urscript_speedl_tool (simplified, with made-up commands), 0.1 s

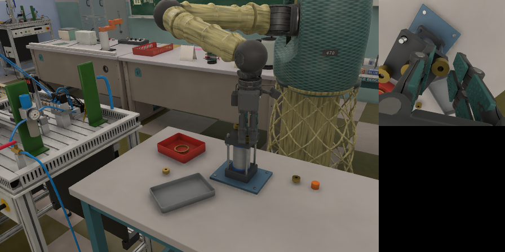R 151 428 831, 0 100 0, -25 0 -97, 30. Base. Camera 607, -2 43 90, 100 5 0

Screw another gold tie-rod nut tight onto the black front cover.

speedl(in_tool([-0.002, 0.002, -0.037, 0.00, 0.00, -0.17]), a=5)
rq_move(168)
set_base([0.000, 0.000, 0.00])
